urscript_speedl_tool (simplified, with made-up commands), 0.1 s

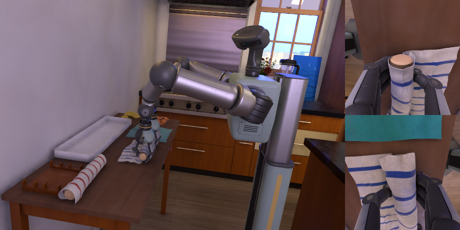R -78 526 1277, 2 100 0, 99 -2 -14, 16, tips 0 -17 145, 23 16 147, 0 16 147, -23 17 147. L -96 526 1103, 1 100 1, -99 1 15, 13, tips 0 17 144, 23 -15 147, 0 -14 147, -23 -15 147. Base. Camera 545, 2 27 96, 100 -8 0

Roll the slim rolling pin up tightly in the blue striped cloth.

right: speedl(in_tool([-0.001, -0.020, -0.009, -0.20, 0.05, 0.00]), a=5)
right: rq_move(181)
right: set_thumb([0.000, -0.061, 0.000])
right: set_index([0.000, 0.061, 0.000])
right: set_middle([0.000, 0.071, 0.000])
right: set_ring([0.000, 0.061, 0.000])
left: speedl(in_tool([0.002, 0.019, -0.003, 0.21, 0.03, -0.01]), a=5)
left: rq_move(182)
left: set_thumb([0.000, 0.071, 0.000])
left: set_index([0.000, -0.071, 0.000])
left: set_middle([0.000, -0.072, 0.000])
left: set_ring([0.000, -0.071, 0.000])
set_base([0.000, 0.000, 0.00])
